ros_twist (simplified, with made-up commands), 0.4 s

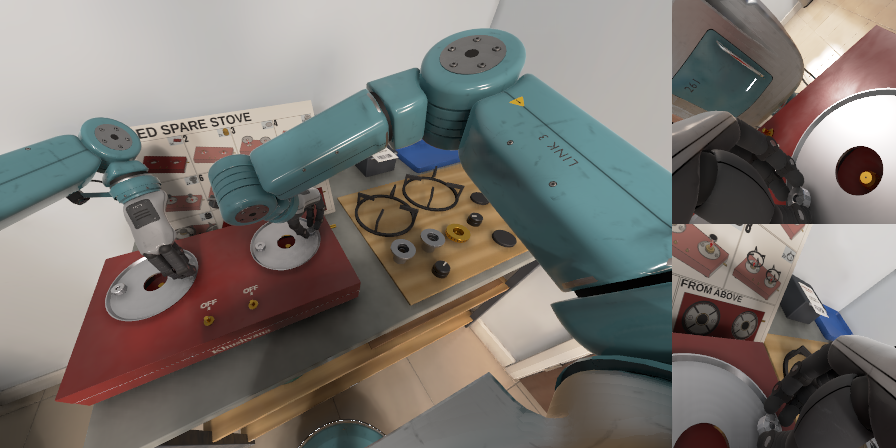R 512 -108 919, 2 -12 -99, 61 -79 11, 14, tips 14 30 124, 24 59 125, 6 59 125. L 512 141 917, -3 -10 -99, 97 22 -5, 14, tips 15 -31 125, 25 -61 126, 7 -60 125. Base. Head -23 46. Camera 180 -31 1275, 64 -27 -72, -39 -92 0

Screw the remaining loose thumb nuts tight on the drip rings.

right_twist: {linear: {x: -0.001, y: 0.000, z: 0.016}, angular: {x: 0.00, y: 0.19, z: 1.99}}
right_gripper: {position: 0.023}
right_thumb: {thumb_x: 0.000, thumb_y: -0.009, thumb_z: 0.001}
right_index: {index_x: 0.000, index_y: 0.016, index_z: 0.000}
right_middle: {middle_x: 0.000, middle_y: 0.016, middle_z: 0.001}
left_twist: {linear: {x: 0.001, y: 0.001, z: 0.016}, angular: {x: 0.01, y: 0.18, z: 1.87}}
left_gripper: {position: 0.023}
left_thumb: {thumb_x: 0.000, thumb_y: 0.012, thumb_z: 0.000}
left_index: {index_x: -0.002, index_y: -0.014, index_z: 0.001}
left_middle: {middle_x: -0.001, middle_y: -0.010, middle_z: 0.000}
cmd_vel: {linear: {x: 0.000, y: 0.000}, angular: {z: 0.000}}
head: {pan: 0.00, tilt: 0.00}
